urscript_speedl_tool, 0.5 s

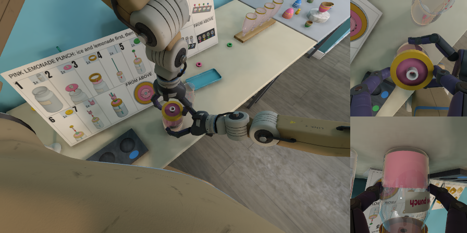R -9 522 259, -80 50 32, -37 0 -93, 71, tips 0 -50 146, 0 38 146. L -15 450 266, 1 100 0, 96 -1 -27, 66, tips 0 47 146, 0 -35 146. Base. Camera 581, 0 88 47, 100 0 0

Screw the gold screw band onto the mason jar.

speedl(in_tool([0.000, 0.000, -0.001, 0.00, 0.00, 0.00]), a=5) # right
rq_move(141) # right
set_thumb([0.000, 0.000, 0.000]) # right
set_index([0.000, 0.000, 0.000]) # right
speedl(in_tool([0.013, 0.008, 0.001, 0.00, 0.01, 1.97]), a=5) # left
rq_move(151) # left
set_thumb([0.000, 0.000, 0.000]) # left
set_index([0.000, 0.000, 0.000]) # left
set_base([0.000, 0.000, 0.000])
